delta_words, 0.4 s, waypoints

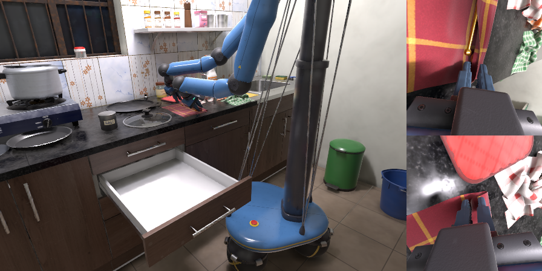R -170 348 1502, 25 87 44, 72 -46 51, 14. L -38 352 1308, 36 70 62, 59 -68 43, 15. Base. Camera 1182, -1 37 93, 100 4 0

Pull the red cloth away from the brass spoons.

R left 3 up 8 near 4 tipnear 1 tipleft 1 L left 5 up 9 near 5 tipnear 2 tipleft 3 close 1 B500500500
